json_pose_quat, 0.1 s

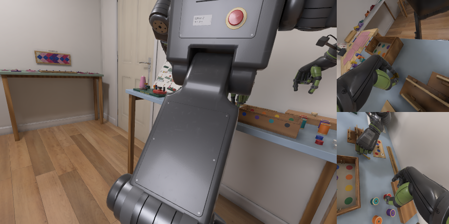R 348 -313 964, 0 0 -100, 81 58 0, 33, tips 16 14 124, 15 80 125, 6 44 74, -10 40 66, -21 40 59. L 356 -65 832, 0 0 -100, 74 67 0, 3, tips 15 -34 124, 17 -59 126, 7 -45 63, -10 -43 56, -22 -42 51. Base. Camera -509 -123 1005, 85 44 -28, 48 -87 9
{"right": {"position": [0.348, -0.313, 0.964], "rotation": [0.000, -0.457, -0.889, -0.001], "gripper": 0.033, "thumb": [0.016, 0.014, 0.124], "index": [0.015, 0.080, 0.125], "middle": [0.006, 0.044, 0.074], "ring": [-0.010, 0.040, 0.066], "little": [-0.021, 0.040, 0.059]}, "left": {"position": [0.356, -0.065, 0.832], "rotation": [0.003, 0.404, 0.915, -0.001], "gripper": 0.003, "thumb": [0.015, -0.034, 0.124], "index": [0.017, -0.059, 0.126], "middle": [0.007, -0.045, 0.063], "ring": [-0.010, -0.043, 0.056], "little": [-0.022, -0.042, 0.051]}, "base": [0.000, 0.000, 0.000]}

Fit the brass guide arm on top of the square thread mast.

{"right": {"index": [0.016, 0.080, 0.125], "middle": [0.006, 0.043, 0.074], "ring": [-0.010, 0.041, 0.065]}, "left": {"position": [0.357, -0.065, 0.844], "rotation": [0.002, 0.402, 0.916, -0.001], "gripper": 0.000, "thumb": [0.017, -0.049, 0.119], "index": [0.018, -0.044, 0.120], "ring": [-0.010, -0.042, 0.056]}}
